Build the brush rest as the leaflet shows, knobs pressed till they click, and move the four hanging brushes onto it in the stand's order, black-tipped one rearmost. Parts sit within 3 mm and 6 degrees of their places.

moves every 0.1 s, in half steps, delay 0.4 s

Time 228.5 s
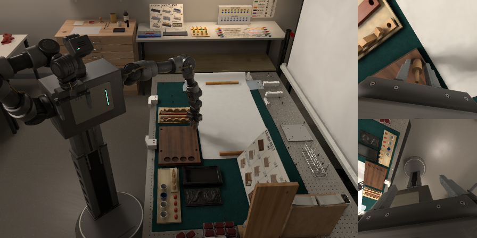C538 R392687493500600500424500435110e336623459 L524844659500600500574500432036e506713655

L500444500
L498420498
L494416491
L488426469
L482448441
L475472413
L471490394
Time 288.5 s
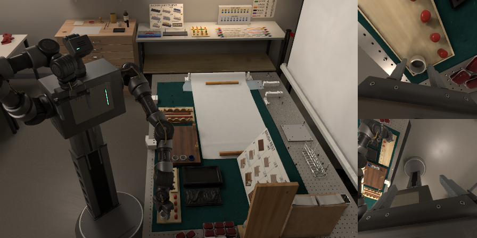C538 R392687493500600500424500435110e336623458 L478847478500600500574500433054e479745530

L500500500500500500490
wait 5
L499476504
L500452512e548470516
L501440533e572464535
L500448559
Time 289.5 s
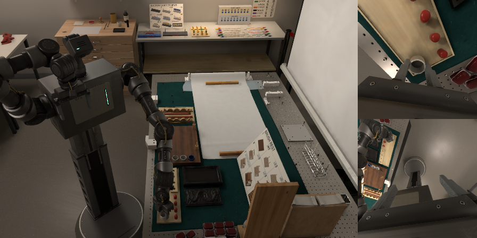C538 R392687493500600500424500435110e336623458 L478847478500600500574500433040e479745530

L500468588
L501482606
L500498616
L500500616
L500504618
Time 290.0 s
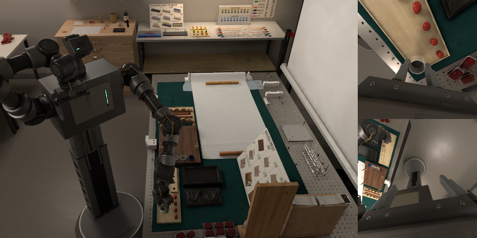C538 R391687493500600500424500435110e336623458 L478838484500600499574499433040e491739536

L500504616e545502589
L500504618
L500502618
L500502618
L500502616
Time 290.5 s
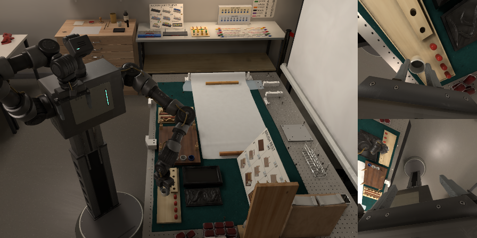C538 R392687493500600500424500435110e336623458 L478836510500600499574499433040e507741558

L501504615
L500502616
L500502616
L499502614e507484604
L501502615
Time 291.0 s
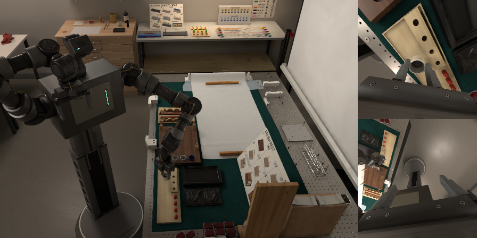C538 R392687493500600500424500435110e336623458 L478836539500600500574500433040e515741581

L500502608
L500502590
L501500566
L499500535
L500500512
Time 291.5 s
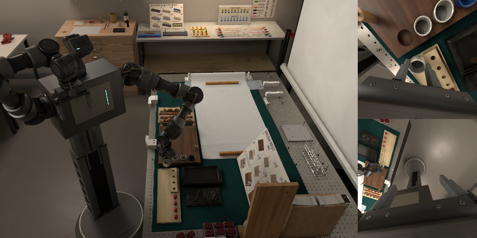C538 R392687493500600500424500435110e336623458 L478837567500600500574500433040e518738607

hold
hold
hold
hold
hold
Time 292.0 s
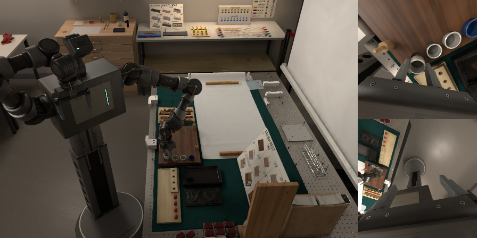C538 R392687493500600500424500435110e336623458 L479837581500600500574500432040e516735621

L502516500
L502532500
L502536500
L500528500
L500522500
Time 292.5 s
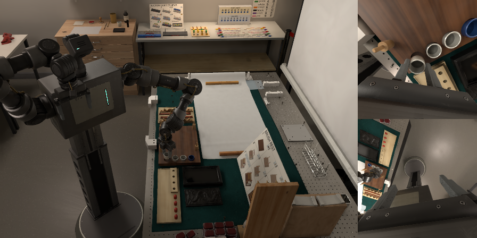C538 R392687493500600500424500435110e336623458 L479837581500600500574500432040e516735621

L500520502
L498514498
hold
hold
L500500498
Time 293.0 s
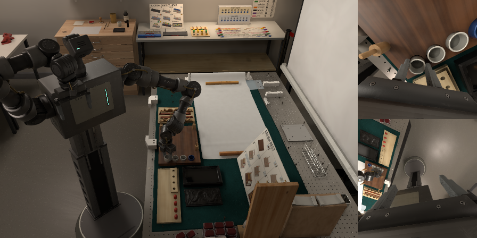C538 R392687493500600500424500435110e336623458 L479844581500600500574500432040e515739621

hold
hold
hold
L500500500500500500500
hold
hold
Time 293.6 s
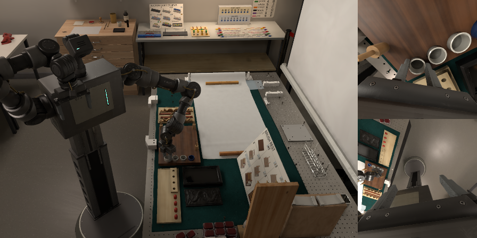C538 R392687493500600500424500435110e336623458 L479845581500600500574500432040e515740621

hold
L500500500500500500515
hold
hold
hold
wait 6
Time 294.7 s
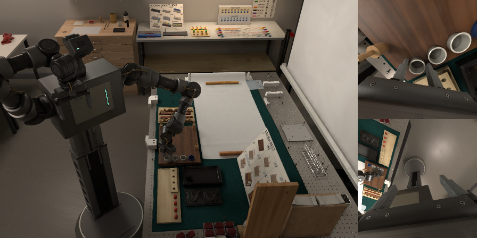C538 R392687493500600500424500435110e336623458 L479845581500600500574500432052e515740621

L500474498
L498446498
L501416496
L502404502
L509412518500506500500
L518434542500512500500
L532460572500520500500
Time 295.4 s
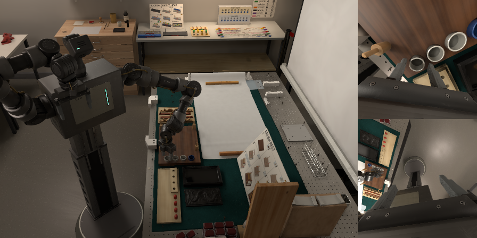C538 R392687493500600500424500435110e336623458 L479841581500600500574500432055e516737621

L544478595500526500500
L551492611500530500500
L552498613500532500500
L552498613500532500500
L551498609500532500500
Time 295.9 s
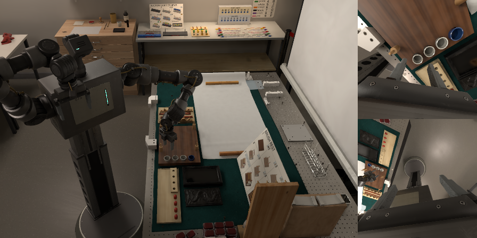C538 R391687493500600500424500435110e336623458 L482823587500600500569500427055e517724632

L553498611500534500500
L553500611500534500500
L553500611500532498500e460452545
L552500613498532498500
L552498613500532500500
